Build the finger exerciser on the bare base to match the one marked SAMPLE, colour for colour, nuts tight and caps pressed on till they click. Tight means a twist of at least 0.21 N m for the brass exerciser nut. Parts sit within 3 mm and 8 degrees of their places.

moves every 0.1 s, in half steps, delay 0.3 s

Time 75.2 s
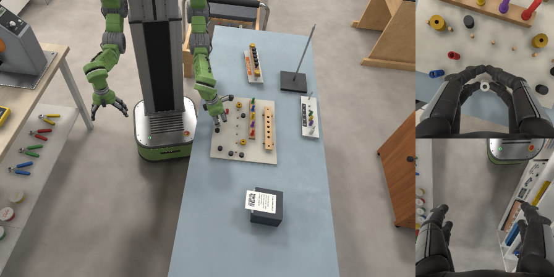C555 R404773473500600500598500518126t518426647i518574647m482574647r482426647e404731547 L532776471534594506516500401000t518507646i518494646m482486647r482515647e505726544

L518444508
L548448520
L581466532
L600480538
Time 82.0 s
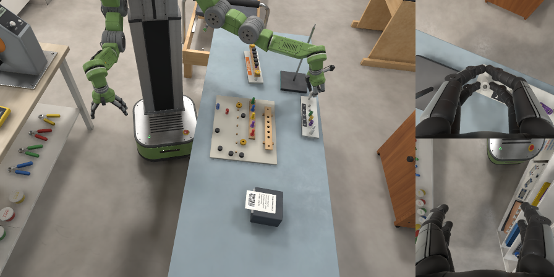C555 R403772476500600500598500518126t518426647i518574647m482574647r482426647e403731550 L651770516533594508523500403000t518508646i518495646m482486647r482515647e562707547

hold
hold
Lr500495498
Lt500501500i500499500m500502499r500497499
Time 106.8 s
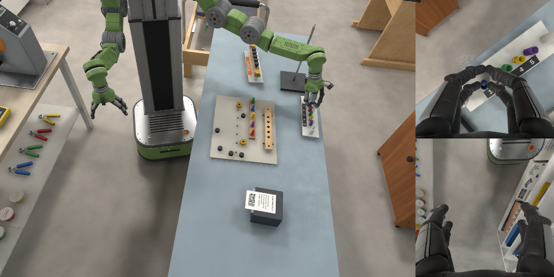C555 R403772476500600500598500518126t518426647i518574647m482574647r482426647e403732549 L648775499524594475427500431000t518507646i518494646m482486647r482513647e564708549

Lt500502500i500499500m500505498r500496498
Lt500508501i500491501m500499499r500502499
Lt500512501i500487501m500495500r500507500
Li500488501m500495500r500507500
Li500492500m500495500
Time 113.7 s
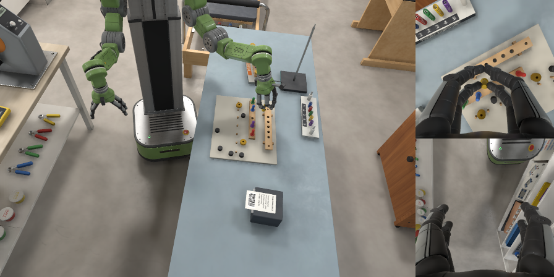C555 R403773476500600500598500518126t518426647i518574647m482574647r482426647e403732549 L590757478528594480443500418000t518505646i518492646m482488647r482512647e527722548

L605488504499496497500
L606490503
L606490503498496496500
L605490502
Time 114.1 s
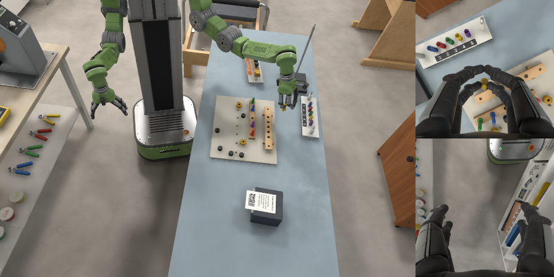C555 R403772476500600500598500518126t518426647i518574647m482574647r482426647e403732550 L614755479528594482445500417000t518505646i518492646m482488647r482512647e542714542

L600490502498496499500
L580490501
L555492501
L526494503
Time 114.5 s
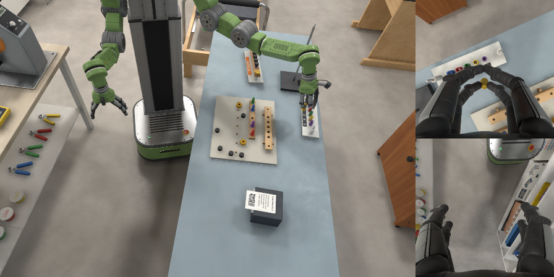C555 R403772476500600500598500518126t518426647i518574647m482574647r482426647e403732550 L634754479528594482446500416000t518505646i518492646m482488647r482512647e554706538

hold
hold
hold
hold
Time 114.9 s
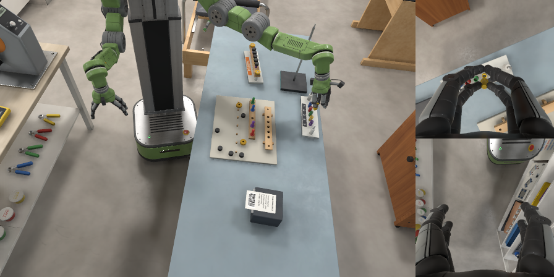C555 R403772476500600500598500518126t518426647i518574647m482574647r482426647e403732550 L644753479528594482447500415000t518505646i518492646m482488647r482512647e564694535

hold
hold
hold
hold
hold
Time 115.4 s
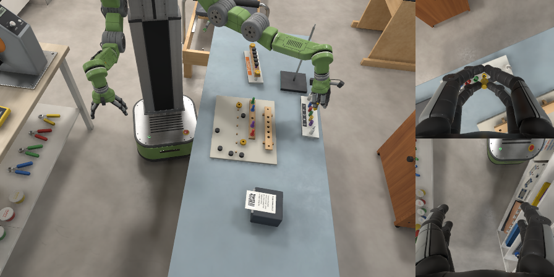C555 R403772476500600500598500518126t518426647i518574647m482574647r482426647e403732550 L644753479529594482447500415000t518505646i518492646m482488647r482512647e563695535

hold
L496496502
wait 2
L500512500
L503528499
L503540499e504498498
L500542500499500497500e500504500
L496536502e498508499
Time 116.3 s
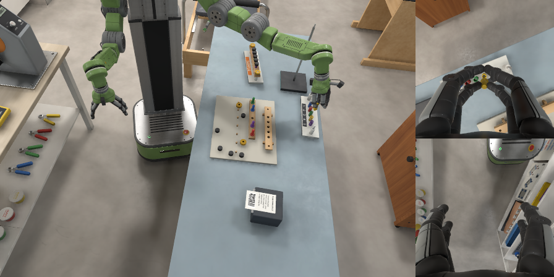C555 R403772476500600500598500518126t518426647i518574647m482574647r482426647e403732550 L644754479529594482447500415000t518505646i518492646m482488647r482512647e564695535

Re501498498 L496526502e501508498
L496518502
L496514502
L496508502
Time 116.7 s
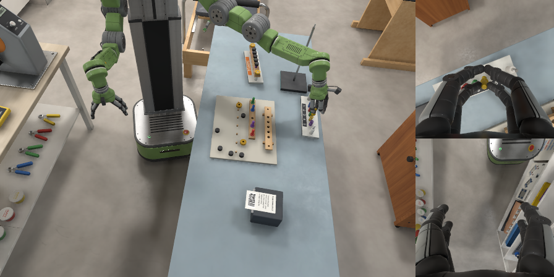C555 R403773476500600500598500518126t518426647i518574647m482574647r482426647e403732550 L645763478529594482447500415000t518505646i518492646m482488647r482512647e564695535

hold
hold
hold
Lt500502499i500500499m500504498r500496498
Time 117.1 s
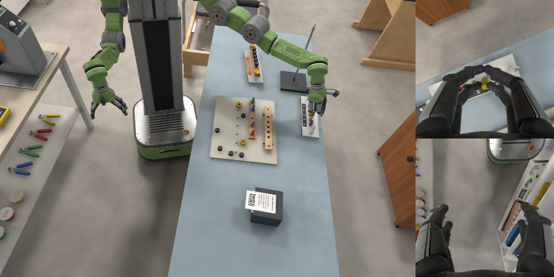C555 R403772476500600500598500518126t518426647i518574647m482574647r482426647e403732550 L645766478529594482447500415000t518505646i518492646m482488647r482512647e564697535

Lt500508500i500494500m500498499r500502499
Lt500512500i500490501m500495499r500506499
Lm500494500r500506500
Lr500505500
Lm500498500
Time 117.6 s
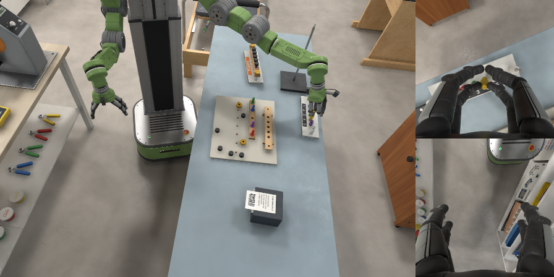C555 R403772476500600500598500518126t518426647i518574647m482574647r482426647e403732550 L645767478529594482447500415008t518512646i518488646m482486646r482514646e564697535

Lr500501500
L496494502500498500500
L488478505500496500500
L474464510500490500500
L445476524500474500500e448564519
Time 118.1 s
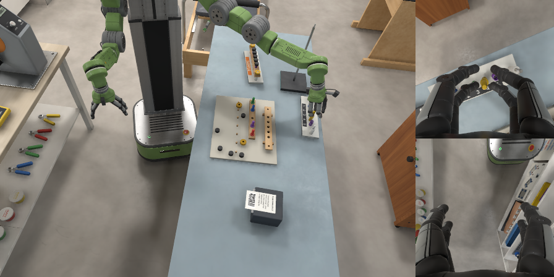C555 R403772476500600500598500518126t518426647i518574647m482574647r482426647e403732550 L645767478529594482447500415019t518517646i518482647m482482646r482518647e564697535

L419492534500460500500e430584522
L404502540502452501500e423578523
L401502541502450501500
L401506541502448501500
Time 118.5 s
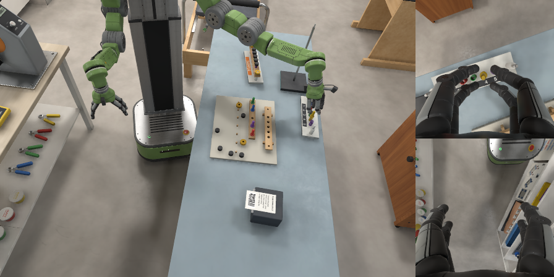C555 R403772476500600500598500518126t518426647i518574647m482574647r482426647e403732550 L640762481531594484456500410019t518517646i518482647m482482646r482518647e558704537

L401506541502448501500
L401506541502448501500
L401506541501448503500
L404506540502450504500
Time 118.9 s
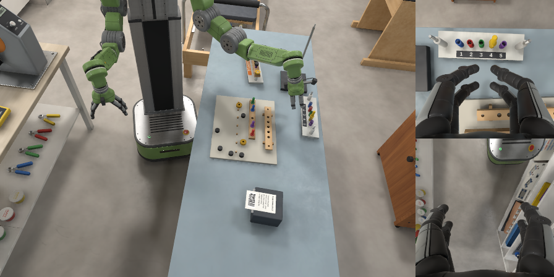C555 R403773476500600500598500518126t518426647i518574647m482574647r482426647e403731550 L617763490535594498495499400019t518517646i518482647m482482646r482518647e538721545

L404506540503450502500
L404506540502450501500
L407504539501452503500
L427504532502460504500
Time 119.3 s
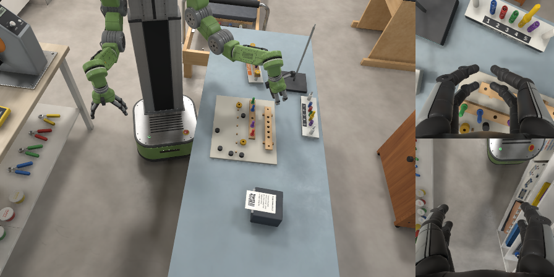C555 R403773476500600500598500518126t518426647i518574647m482574647r482426647e403731550 L598764498534594508527499404019t518517646i518482647m482482646r482518647e528726549

L448504523503470502500
L472504514502484501500
L490502506502494501500
hold
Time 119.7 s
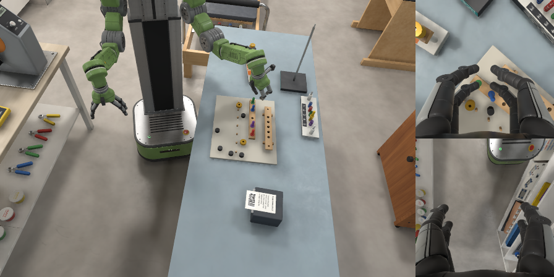C555 R403773476500600500598500518126t518426647i518574647m482574647r482426647e403731550 L578765507528594520559499419019t518517646i518482647m482482646r482518647e518727555

hold
L499498502
hold
hold
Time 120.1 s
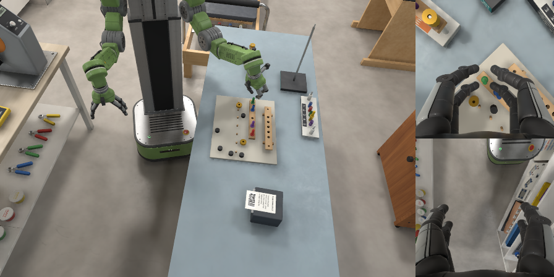C555 R403773476500600500598500518126t518426647i518574647m482574647r482426647e403731550 L576765508527594522563500422019t518517646i518482647m482482646r482518647e517727556

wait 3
L502500501
hold
L499500502
hold
hold
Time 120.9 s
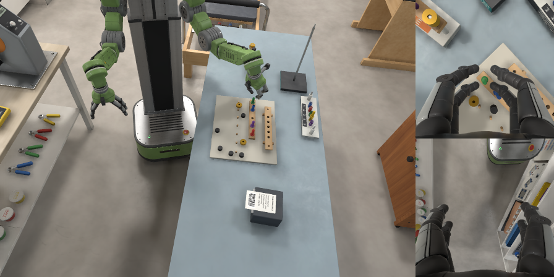C555 R403773476500600500598500518126t518426647i518574647m482574647r482426647e403731550 L576765508527594522563500422019t518517646i518482647m482482646r482518647e518727555

L499516502
L497534501
L497536501
L499526502
L499512502
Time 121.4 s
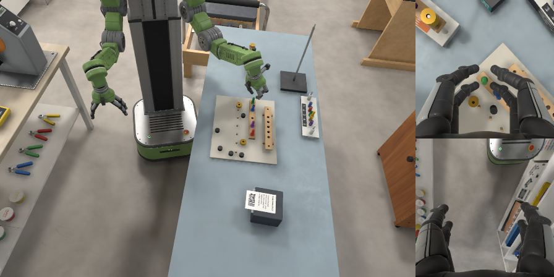C555 R403773476500600500598500518126t518426647i518574647m482574647r482426647e403731550 L576767508527594522563500422019t518517646i518482647m482482646r482518647e518728556

hold
hold
Lt500498500i500503500m500502500r500497500
L499500502t500496500i500505500m500504500r500495500
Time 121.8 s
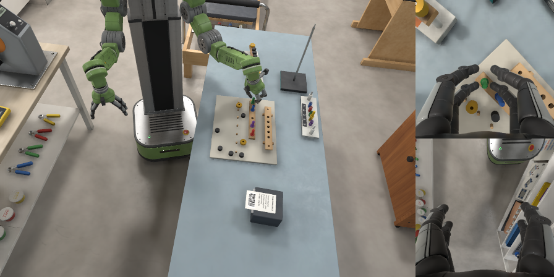C555 R403773476500600500598500518126t518426647i518574647m482574647r482426647e403731550 L576773508527594522563500422019t518517646i518482647m482482646r482518647e517731556

Lm500504500
Lt500496500i500505500m500504500r500495500
Lt500496500i500505500m500504500r500495500
Lt500496500i500505500m500504500r500495500
Lt500496501i500505500m500500501r500499500
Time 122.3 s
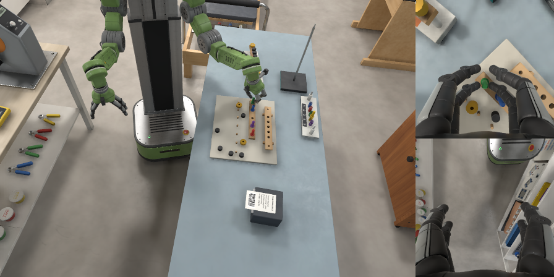C555 R403773476500600500598500518126t518426647i518574647m482574647r482426647e403731550 L576773508527594522563500422012t518514646i518486647m482485646r482514647e517731556

Lt500496501i500505500m500499500
Lt500496500i500505500m500500499r500500499
Lt500499499i500502499m500504499r500496499
Lt500495497i500508496m500511496r500490496
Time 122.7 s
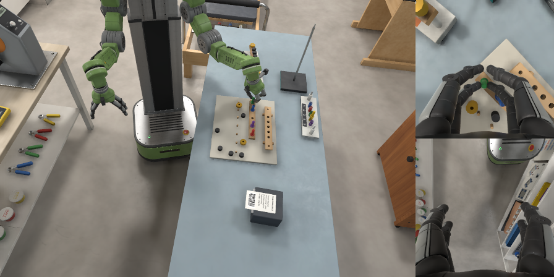C555 R403773476500600500598500518126t518426647i518574647m482574647r482426647e403731550 L576773508527594522563500422003t518510646i518491647m482487647r482512647e517731556

Lt500490495i500514492m500518493r500483493
hold
Lt500498499i500503499m500506498r500494498
hold
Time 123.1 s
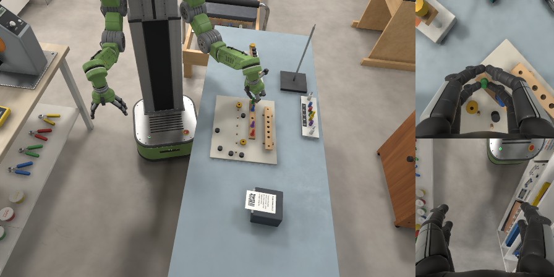C555 R403773476500600500598500518126t518426647i518574647m482574647r482426647e403731550 L576773508527594522563500422000t518507646i518495646m482488647r482511647e517731556

L499494502t500499499i500502499
L502468501
L504442500
L519432495499504502500
L537436491499512502500
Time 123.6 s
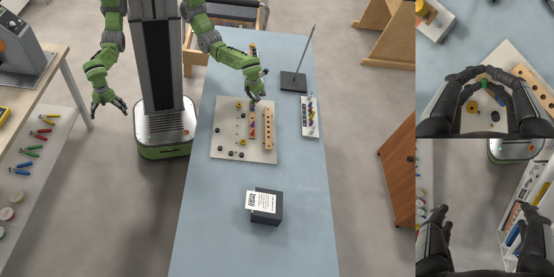C555 R403773476500600500598500518126t518426647i518574647m482574647r482426647e403731550 L576772508527594522563500422000t518507646i518494646m482488647r482511647e517730556

L554456487500530500500
L563478483500550500500
L576490479500560500500
L587492476498562499500
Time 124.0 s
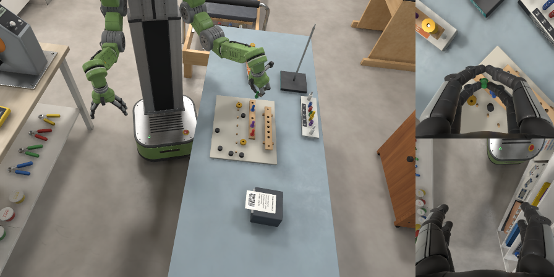C555 R403773476500600500598500518126t518426647i518574647m482574647r482426647e403731550 L580760506527594520560500420000t518507646i518494646m482488647r482511647e520724553

L594492475499562497500
L595492474499560497500i500503499
L596490472497562498500
L595490474497562498500
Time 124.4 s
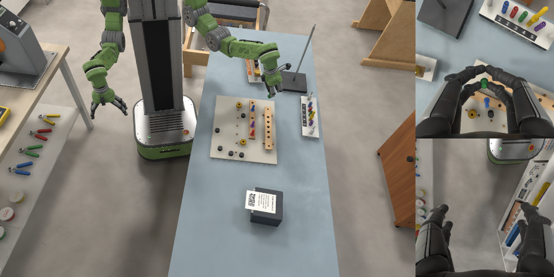C555 R403773476500600500598500518126t518426647i518574647m482574647r482426647e403731550 L597756501532594508523501403000t518507646i518494646m482488647r482511647e528722550

L597492474497562498500
L595492474497562498500
L595490474497560498500
L590490475497556498500
